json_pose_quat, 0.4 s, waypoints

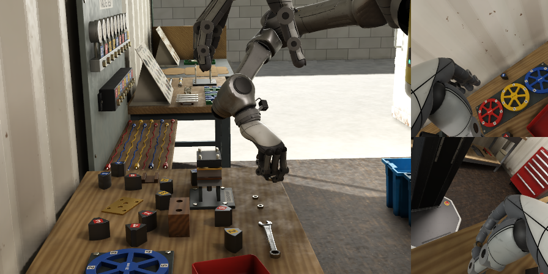R 400 -201 906, -1 -1 -100, -57 82 -1, 1, tips 18 39 122, 19 63 124, 7 48 68, -11 47 60. L 499 342 1265, 0 0 -100, -100 0 0, 104, tips 9 10 133, 25 -112 135, 6 -113 135, -11 -113 131. Base. Camera 571 1071 1349, -1 -97 -25, -100 2 -2
{"right": {"position": [0.400, -0.201, 0.906], "rotation": [0.005, 0.301, -0.954, 0.004], "gripper": 0.001, "thumb": [0.018, 0.039, 0.122], "index": [0.019, 0.063, 0.124], "middle": [0.007, 0.048, 0.068], "ring": [-0.011, 0.047, 0.060]}, "left": {"position": [0.499, 0.342, 1.265], "rotation": [0.001, 0.708, -0.707, -0.001], "gripper": 0.104, "thumb": [0.009, 0.010, 0.133], "index": [0.025, -0.112, 0.135], "middle": [0.006, -0.113, 0.135], "ring": [-0.011, -0.113, 0.131]}, "base": [0.000, 0.000, 0.000]}

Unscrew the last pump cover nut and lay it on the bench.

{"right": {"position": [0.401, -0.204, 0.859], "rotation": [0.001, 0.012, -1.000, 0.003], "gripper": 0.000, "thumb": [0.018, 0.047, 0.120], "index": [0.021, 0.055, 0.120]}, "left": {"position": [0.499, 0.342, 1.266], "rotation": [0.000, 0.708, -0.707, -0.001]}}
